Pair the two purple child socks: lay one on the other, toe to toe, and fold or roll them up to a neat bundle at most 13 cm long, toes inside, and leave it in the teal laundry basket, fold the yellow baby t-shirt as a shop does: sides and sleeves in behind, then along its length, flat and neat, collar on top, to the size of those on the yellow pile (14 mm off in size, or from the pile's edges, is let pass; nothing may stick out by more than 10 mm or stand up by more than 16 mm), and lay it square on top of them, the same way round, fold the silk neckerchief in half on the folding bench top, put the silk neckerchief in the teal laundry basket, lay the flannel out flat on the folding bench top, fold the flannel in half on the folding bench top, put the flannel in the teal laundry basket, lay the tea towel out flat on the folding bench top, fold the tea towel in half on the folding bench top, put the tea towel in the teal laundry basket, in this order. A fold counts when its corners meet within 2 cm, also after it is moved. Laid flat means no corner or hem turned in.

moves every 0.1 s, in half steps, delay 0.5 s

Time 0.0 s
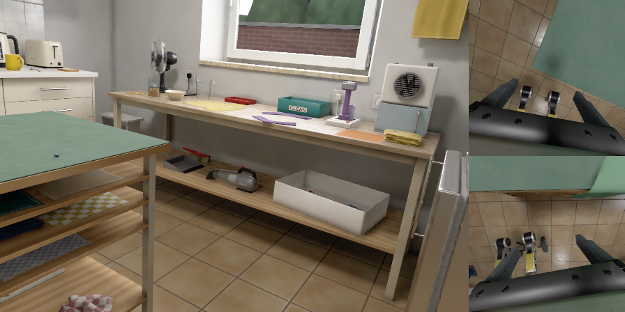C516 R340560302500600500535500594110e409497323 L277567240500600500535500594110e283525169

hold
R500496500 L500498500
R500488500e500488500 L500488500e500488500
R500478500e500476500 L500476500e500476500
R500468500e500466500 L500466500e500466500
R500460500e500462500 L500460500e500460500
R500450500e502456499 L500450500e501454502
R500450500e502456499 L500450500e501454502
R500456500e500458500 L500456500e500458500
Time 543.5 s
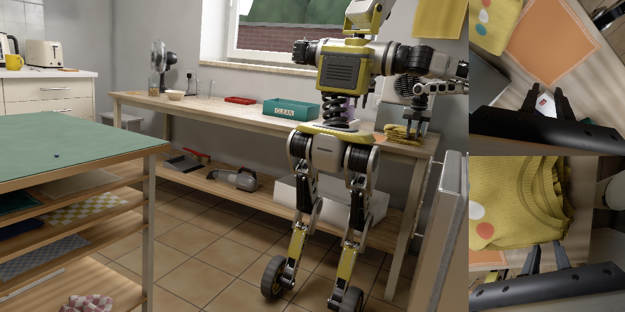C516 R711575643500600500590500457026e739506578 L664552696507599512400507505030e592492710

R490496479
R492494481
R495492488
R497478503502500499500
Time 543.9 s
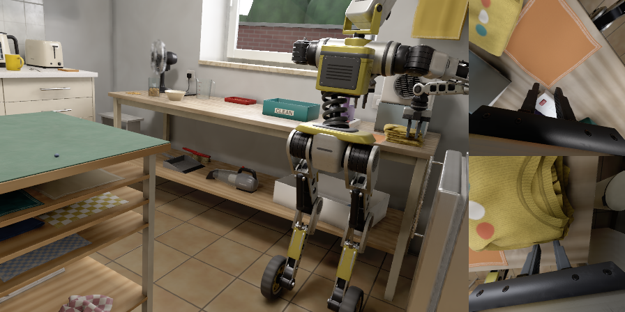C516 R711575642500600500591500457029e739505577 L664552696507599512400507505030e592492710

R501462517
R503446531504500499500
R504436541506500498500
R503442537506500498500
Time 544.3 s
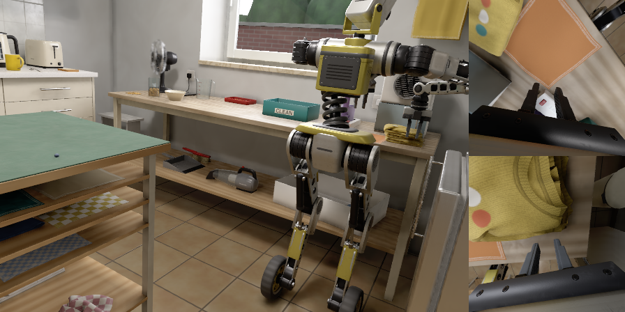C516 R709573639500600500590500457029e739505575 L664552696507599512400507505030e592492710

R502458527
R502478514
hold
hold
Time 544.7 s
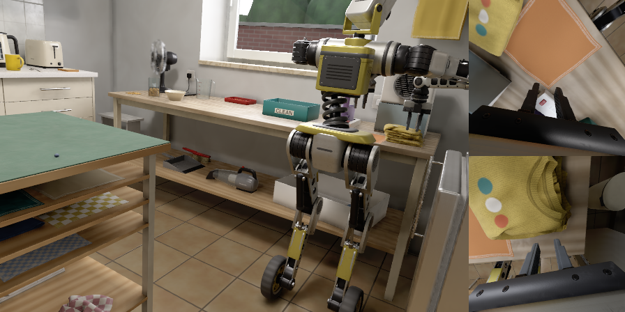C516 R709563645501600503590500457029e739502578 L664552696507599512400507505030e592492710

hold
R518506524502500499500
R540510550
R553514568502500499500e495500541
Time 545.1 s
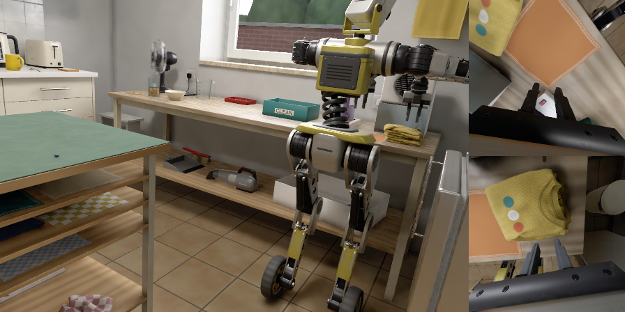C516 R710557648502600504590500457029e739500581 L664552696507599512400507505030e592492710

R555516571e492500549
R549518561502500499500e491504545
R536522546
R521530524
R508536509
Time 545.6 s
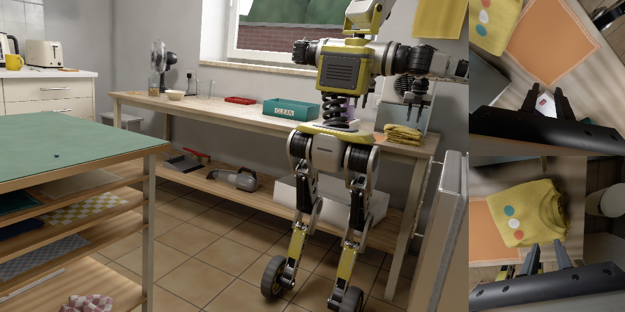C516 R715558655502600505590500457029e739501586 L664552696507599512400507505030e592492710

R501540502502500499500
R501542502
R501536502
R500526500
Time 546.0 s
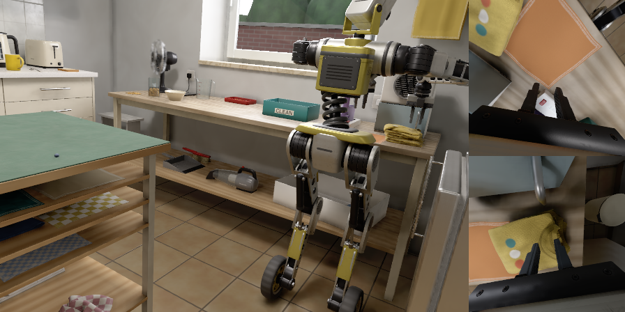C516 R724563667502600505590500457029e737502594 L664552696507599512400507505030e592492710

hold
hold
hold
hold
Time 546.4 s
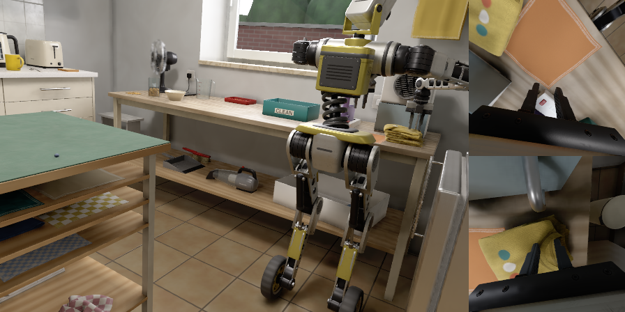C516 R725572668503600506590500457029e736506594 L664552696507599512400507505030e592492710

hold
hold
hold
hold
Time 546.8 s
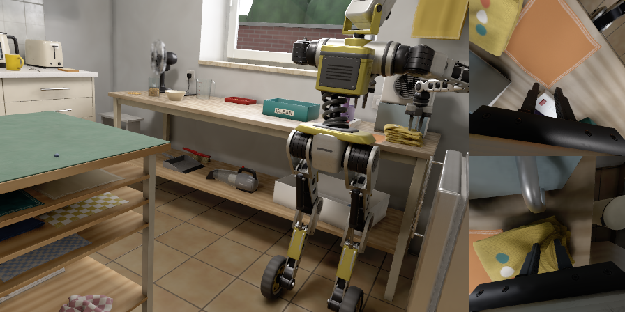C516 R725572668503600507590500457029e736506594 L664552696507599512400507505030e592492710

hold
R499508498
R499490498
R500470500
R498456501
R493454504
R477468509
R456486516e494490526
R433496526498500501500
R422498529
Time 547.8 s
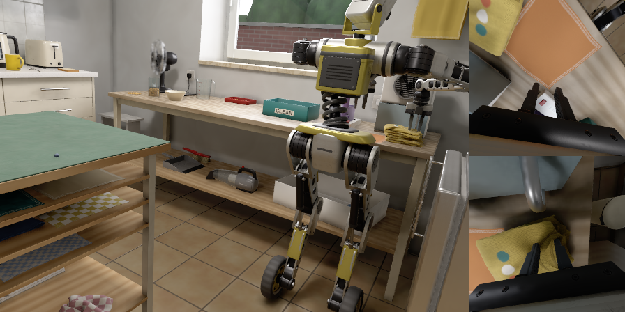C516 R725568668503600506590500457029e736504594 L664552696507599512400507505030e592492710

R433500526498500501500
R452504517
R472516510
R485528507
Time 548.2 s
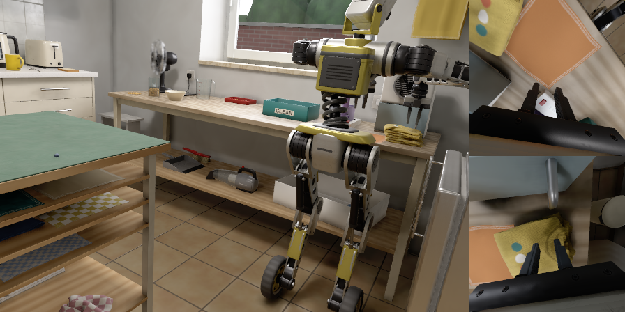C516 R718563670503600506590500457029e735502599 L664552696507599512400507505030e592492710

R493536504
R494538502
R496530501
R498520501
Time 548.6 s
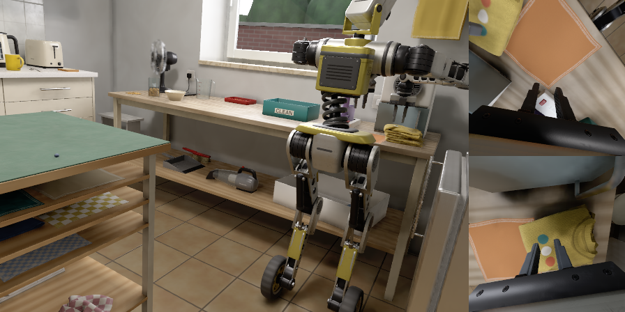C516 R705563675502600505590500457029e732504606 L664552696507599512400507505030e592492710

R500512500
hold
hold
hold
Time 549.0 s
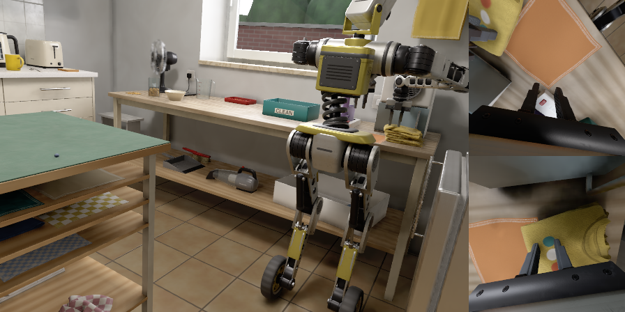C516 R703571676502600505590500457029e731508608 L664552696507599512400507505030e592492710

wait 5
R499486498
R499464498e504478502
R500456500
R497460497498500501500
R488476476494500502500
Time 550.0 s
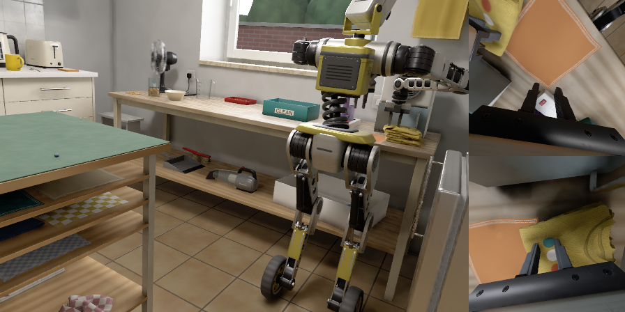C516 R704572676503600505590500457029e730508608 L664552696507599512400507505030e592492710

R482494457490500503500
R486510465493500504500
R493520485
R497532497
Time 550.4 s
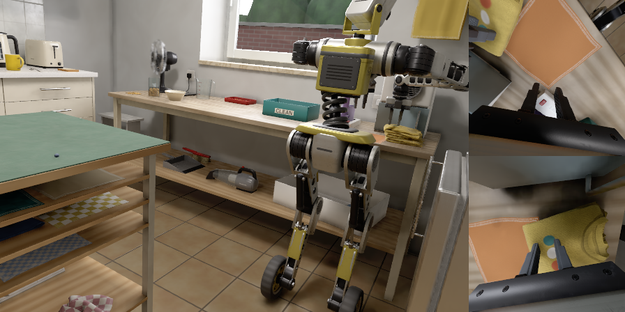C516 R703565676502600505590500457029e731504608 L664552696507599512400507505030e592492710

R500538500
R500536500
R500526500
R499514498
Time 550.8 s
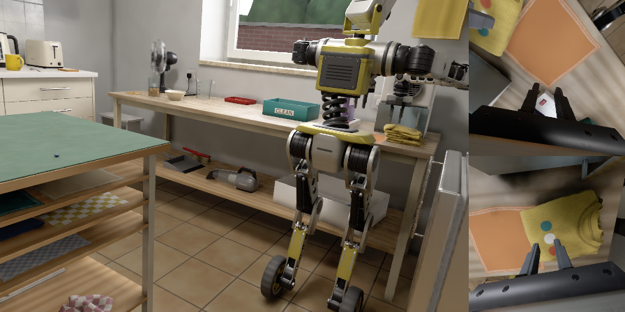C516 R700564670500600500590500457029e732505605 L664552696507599512400507505030e592492710

hold
hold
R504488492500500500500
R506468482502500499500
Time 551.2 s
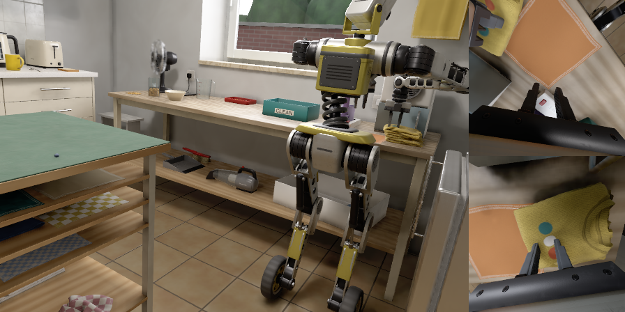C516 R700571670500600500590500457029e732508605 L664552696507599512400507505030e592492710

R509450477506500498500e518470472
R511440475506500498500
R509446477504500499500
R506462482502500499500
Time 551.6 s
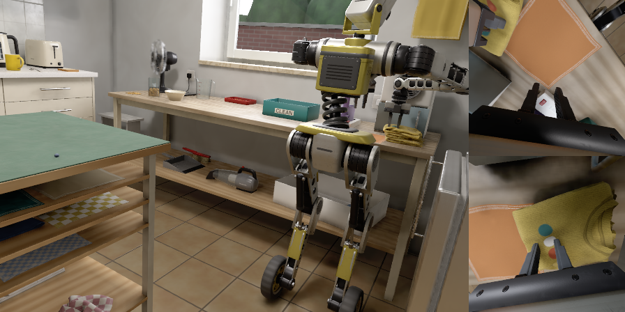C516 R700572669500600500590500457029e732508604 L664552696507599512400507505030e592492710

R504480492502500499500
hold
hold
hold
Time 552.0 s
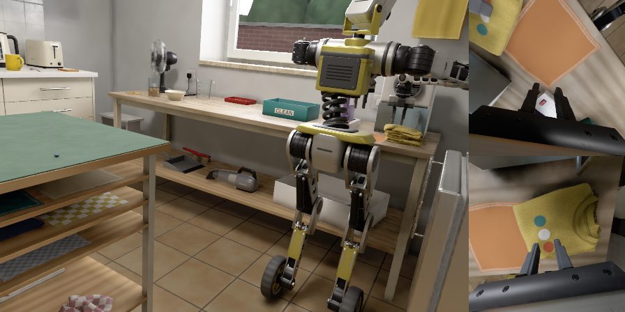C516 R702560664502600504590500457029e736502598 L664552696507599512400507505030e592492710

R496498495498490501500 L492502496497494500500
R489498491497480500500 L485502492497488500500
R486498486497474500500 L478504487497482500500
R483498483497470500500 L474506485494478500500
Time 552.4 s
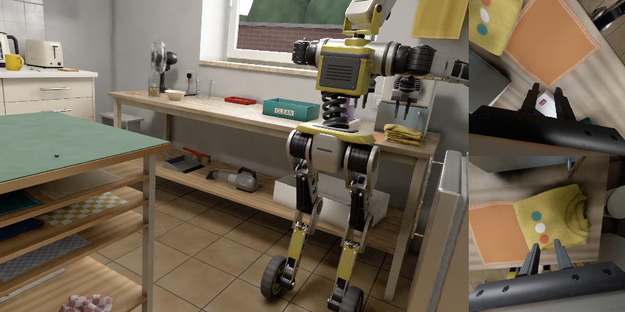C516 R703557663502600505590500457029e736501597 L664552696507599512400507505030e592492710

R482498481497466500500 L471508485494476500500
R480498483497464500500 L473508484496476501500
R480498483496464501500 L473508484496476501500
R480498483496464501500 L473508484494474500497
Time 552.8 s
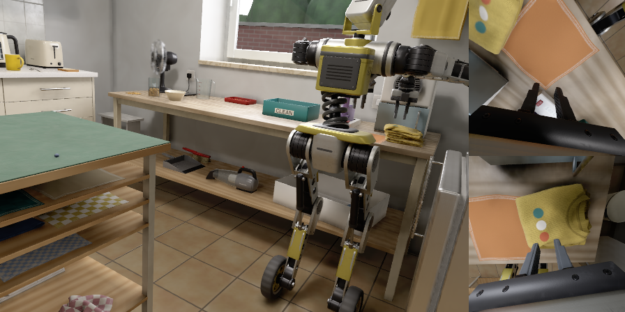C516 R701557661502600504595500469029e736501597 L662553694507599511400507496030e590493711

R479498484497464500500 L473508484494474500500
R479498484498464501500 L473510484496476501500
R479498484498466501500e500492503 L473510481496476501500
R479500484498466501500 L473510481496474501500
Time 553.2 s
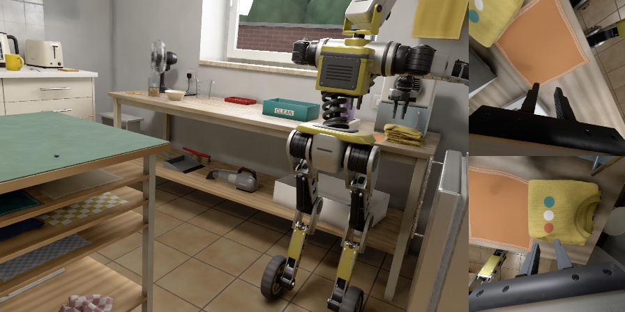C516 R697556657501600502600499494029e736500596 L656554691505600508403506478030e585494712

R477502485500464500500 L475512479496474501500
R476508487500464500500 L476516478496474501500
R474512488500464500500 L476520478497474503500
R474516488500464500500 L476520478497474503500e490506501
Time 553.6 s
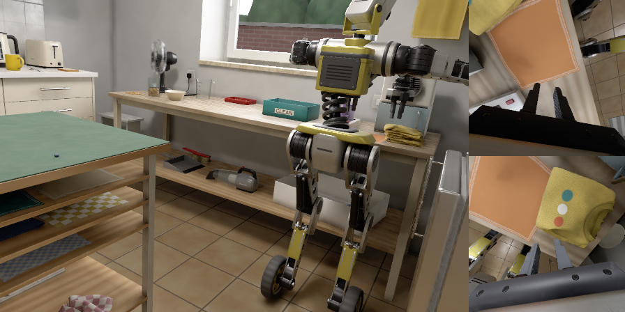C516 R692556654500600500598500521029e736500597 L650556687504600505409506460027e581496712

R471518488500464500500 L476520478497474500500
R471520488500464500500 L478522480497474500500
R471524491500466500500 L476524478497472503500
R471524491500466500500 L478524477498472501500
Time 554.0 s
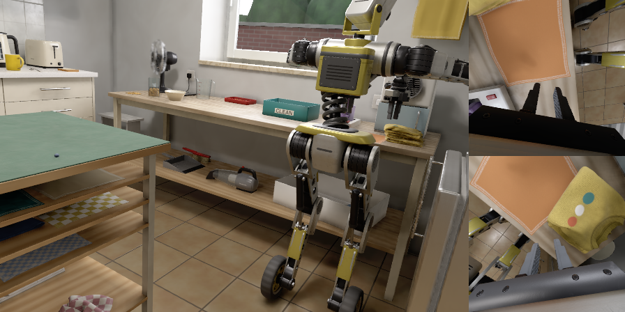C516 R687557651500600500588500547029e736500598 L644560683502600503418503443027e579498712

R473524489500466500500 L479524478498476501500
R475522492500470500500 L480522480497478500500
R481518493500478500500 L486516486498482501500
R488512495500486500500 L491510492498490501500
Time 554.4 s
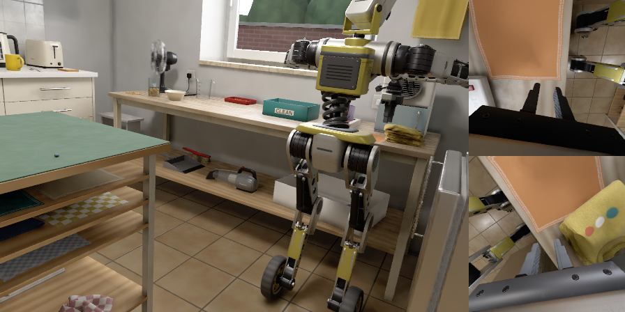C516 R681562648500600500573500568029e735503600 L639564678501600501431502427027e576501712

L496506495500496500500
R498502501500498500500 L499502498500498500500
hold
hold
